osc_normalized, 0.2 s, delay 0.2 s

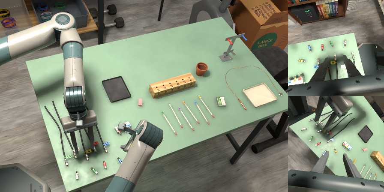R 668 -53 958, -13 43 -89, 63 73 26, 55. L 496 -12 875, 6 -34 -94, -98 -17 0, 56. Camera 473 -627 2071, 22 56 -80, 97 -22 11

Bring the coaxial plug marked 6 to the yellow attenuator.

[0.000, 0.000, 0.000, 0.000, 0.000, 0.000, 0.14, 0.007, -0.013, -0.105, 0.000, 0.000, 0.000, 0.63]
